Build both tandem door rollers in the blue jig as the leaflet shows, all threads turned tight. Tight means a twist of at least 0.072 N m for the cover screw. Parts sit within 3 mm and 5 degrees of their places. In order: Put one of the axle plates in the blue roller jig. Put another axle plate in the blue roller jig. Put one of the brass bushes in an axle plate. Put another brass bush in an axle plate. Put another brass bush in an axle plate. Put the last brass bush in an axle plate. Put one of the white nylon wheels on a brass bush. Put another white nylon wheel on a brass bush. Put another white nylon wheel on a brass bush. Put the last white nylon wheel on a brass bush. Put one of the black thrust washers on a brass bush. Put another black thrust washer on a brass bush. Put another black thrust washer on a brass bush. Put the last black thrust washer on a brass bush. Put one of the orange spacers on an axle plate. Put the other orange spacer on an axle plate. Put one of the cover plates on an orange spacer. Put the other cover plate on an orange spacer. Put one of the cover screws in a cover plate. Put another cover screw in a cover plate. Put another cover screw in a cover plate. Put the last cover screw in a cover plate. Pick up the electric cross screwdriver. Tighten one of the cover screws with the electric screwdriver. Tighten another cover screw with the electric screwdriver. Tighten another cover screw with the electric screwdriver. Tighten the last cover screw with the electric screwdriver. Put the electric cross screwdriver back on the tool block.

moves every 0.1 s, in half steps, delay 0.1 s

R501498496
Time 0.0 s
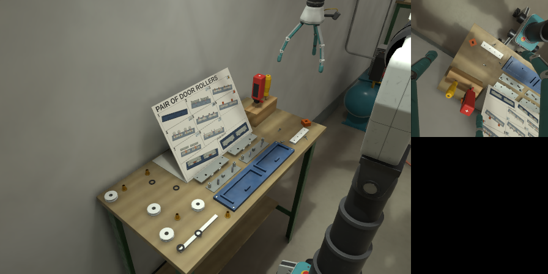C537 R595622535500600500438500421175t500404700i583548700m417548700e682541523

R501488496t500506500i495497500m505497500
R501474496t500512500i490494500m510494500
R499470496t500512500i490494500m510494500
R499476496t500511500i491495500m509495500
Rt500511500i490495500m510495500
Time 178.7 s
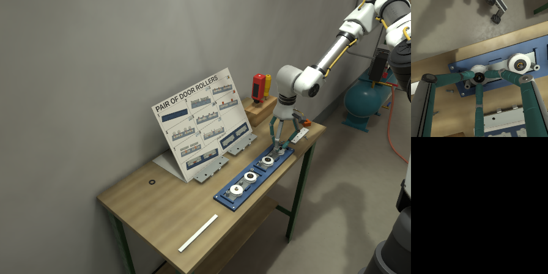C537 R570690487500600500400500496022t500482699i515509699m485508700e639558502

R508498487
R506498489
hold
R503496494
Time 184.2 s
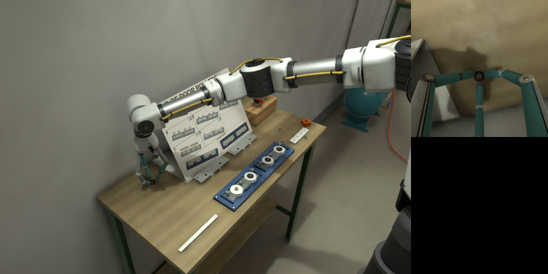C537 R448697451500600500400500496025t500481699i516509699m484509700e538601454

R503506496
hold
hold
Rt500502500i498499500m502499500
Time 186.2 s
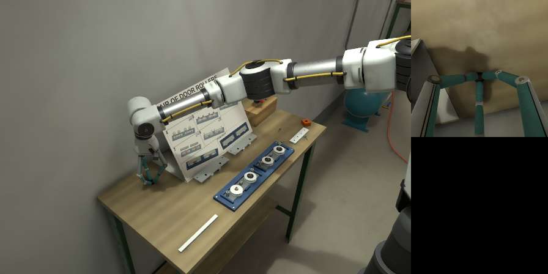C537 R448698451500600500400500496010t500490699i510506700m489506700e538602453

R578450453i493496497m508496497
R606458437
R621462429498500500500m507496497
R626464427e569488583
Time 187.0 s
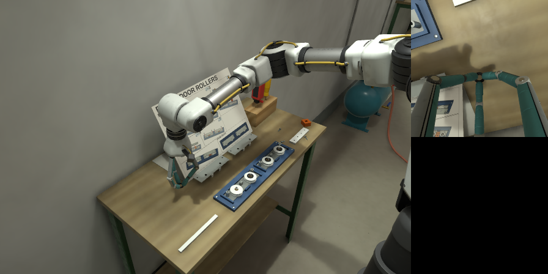C537 R478687434499600500400499496010t500490699i510506699m489506700e556597478

R649484479e582486564
R650492495
R648494507i494496498
R644496513
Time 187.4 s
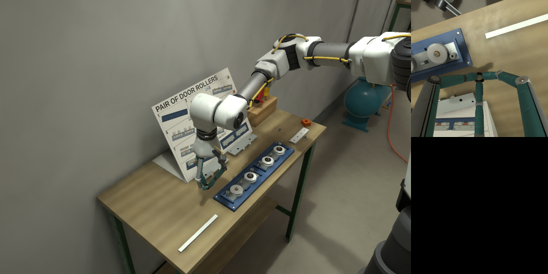C537 R501685431499600500400499496010t500490699i510506699m489506700e568595488

R635498514
R605508511t500504499
R572518506
R540518502
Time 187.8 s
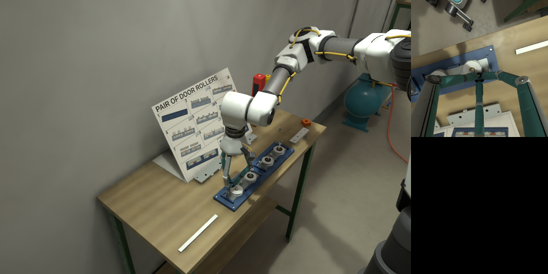C537 R520685433499600500400499496010t500490699i510506700m489506700e582592496

R518512499
hold
hold
hold
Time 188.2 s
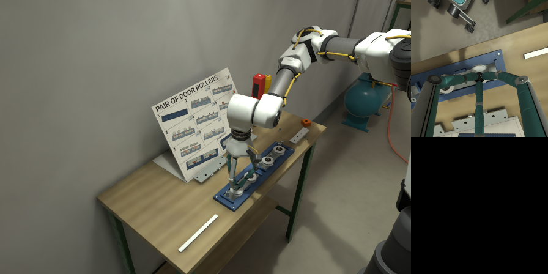C537 R523687434500600500400500496010t500489699i510506699m489506699e585592497

hold
R500504498
R498508498
R498512498
R498510500
R500506498
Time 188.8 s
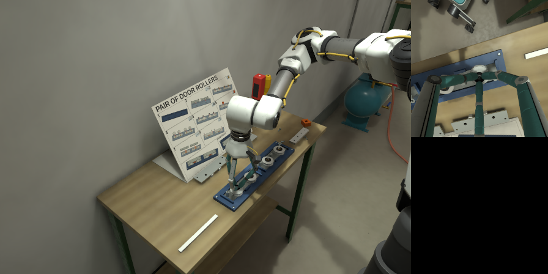C537 R523689434500600500400500496010t500490699i510506699m489506699e585593497

R502502498
hold
hold
hold
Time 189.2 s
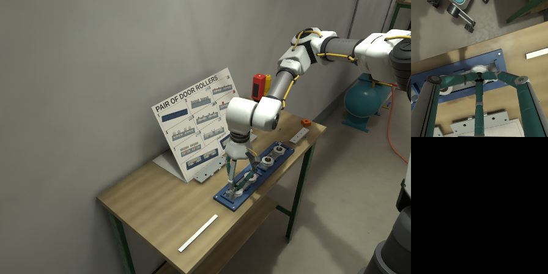C537 R523690434500600500400500496010t500490699i510506699m489506699e585593497

Rt500504499i495497498m506497498
Rt500499499i499499499m502500499
Rt500495500i504502500m497502500
Rt500493500i505503500m496503500
Rm495503501
hold
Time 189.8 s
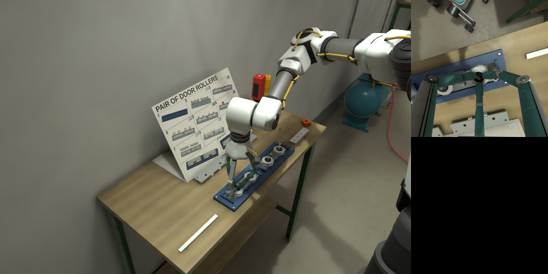C537 R523690434500600500400500496017t500485699i513507699m487507699e585593497

hold
R502500498
R503500496
R505502493
R506500489
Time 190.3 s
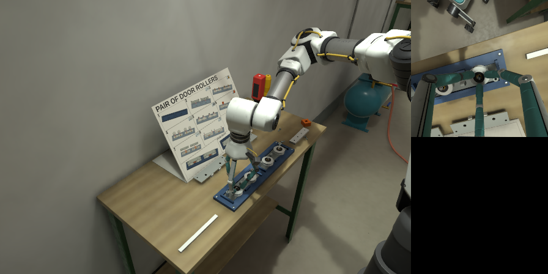C537 R523690434500600500400500496022t500482699i515509699m485509700e585593497

R508498487
R508498489
hold
R505496495
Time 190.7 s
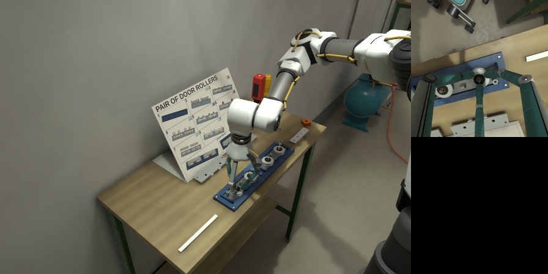C537 R524690432500600500400500496022t500482699i515509699m485509700e584594497

R503492496
R500486500
R498478502
R500476502
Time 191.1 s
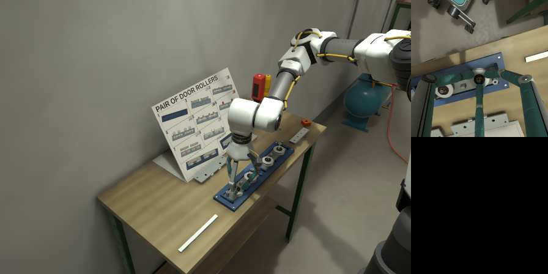C537 R524689432500600500400500496022t500482699i515509699m484509700e584594497

hold
hold
hold
hold
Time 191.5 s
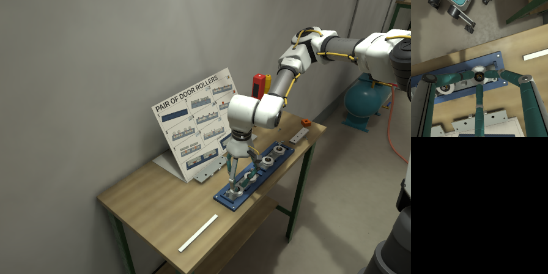C537 R524687433500600500400500496022t500482699i515509699m484509700e585593497

hold
R500484498t500494500i506503500m495503499
R500472498t500489500i510506500m490505499
R500464498t500484500i514508500m486508500
R502466498t500487500i511507500m489506500
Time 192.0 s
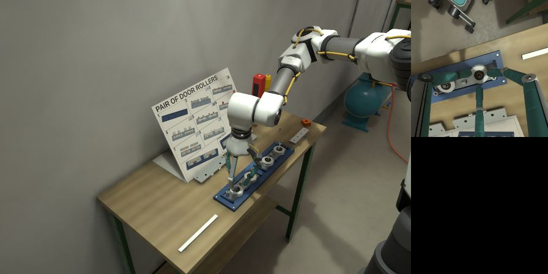C537 R523685433500600500400500496039t500474699i522513700m477513699e585592497

R502476498i507504500
hold
R503492496m499501500
hold
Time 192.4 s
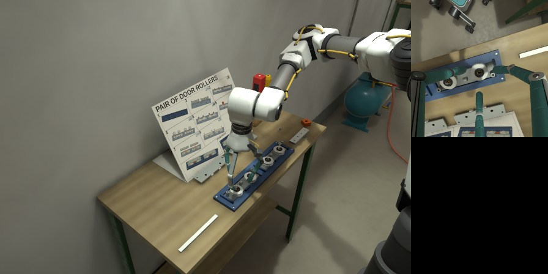C537 R523681433500600500400500496059t500463699i531518700m469518699e585591498

hold
hold
R502498498 B500499500
B496494497
B489484491
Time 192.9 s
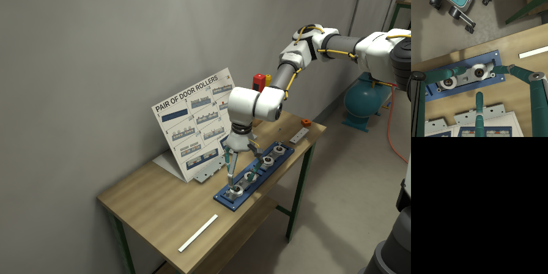C537 R524681433500600500400500496060t500463699i531518700m469518699e585591498

B482472484
B476461479
B470453475
B466449472
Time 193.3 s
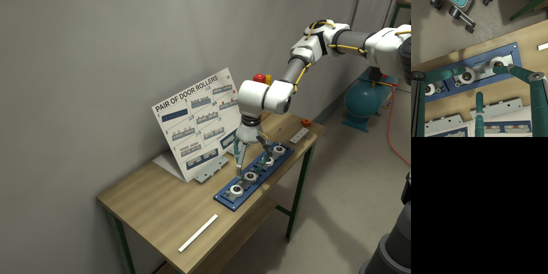C537 R534681445500600501400500501060t500463699i531518700m469518699e599590510

B465448471
B466449471
B469453473
B473460477
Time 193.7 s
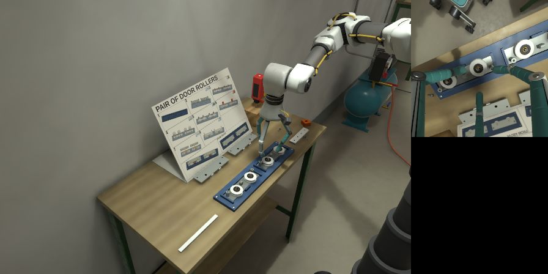C537 R557681476500600499400500509060t500463699i531518700m469518699e627590532

B479469482
B486479488
B494491494
hold
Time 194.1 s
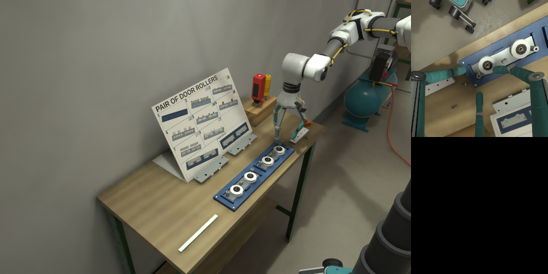C537 R574681493500600499401500514060t500463699i531518700m469518699e645591545

hold
hold
hold
hold
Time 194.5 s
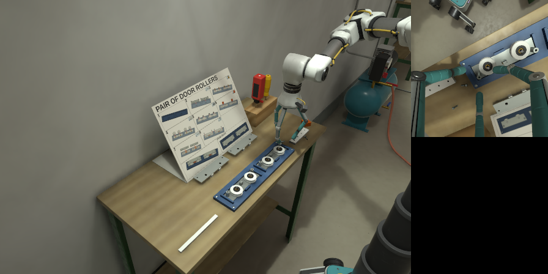C537 R574681491500600500401500515060t500463699i531518700m469518699e645591545

hold
hold
hold
hold
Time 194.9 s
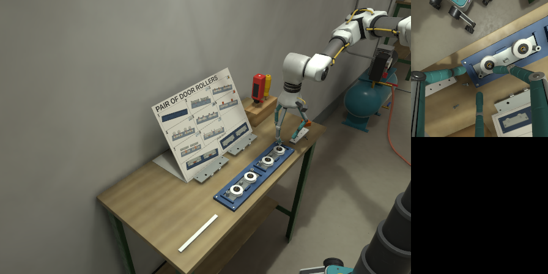C537 R574681493500600500401500515060t500463699i531518700m469518699e647590546

hold
R514500514500490500500
R529502537500480500500
R551504566500466500500
R568506589500454500500
